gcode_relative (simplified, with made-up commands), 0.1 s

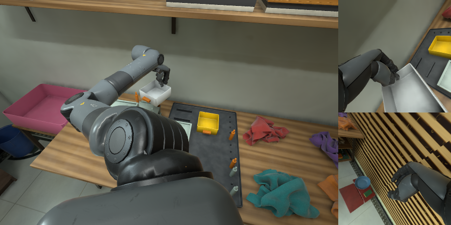R 380 -562 336, 0 3 -100, 100 6 0, 28, tips 17 24 124, 25 69 125, 6 68 125, -13 41 67. L 154 795 241, 0 0 -100, -77 -64 0, 0, tips 17 -38 123, 24 -51 125, 6 -51 124, -14 -43 56. Base. Head 80 45. Camera 64 80 750, 12 69 -71, 99 -17 0

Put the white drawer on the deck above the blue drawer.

T1 G91 G1 X0.0 Y0.0 Z0.0 A0.0 B0.0 C0.0 S27.5
T2 G91 G1 X-13.4 Y5.8 Z-0.1 A0.0 B0.1 C4.2 S0.0
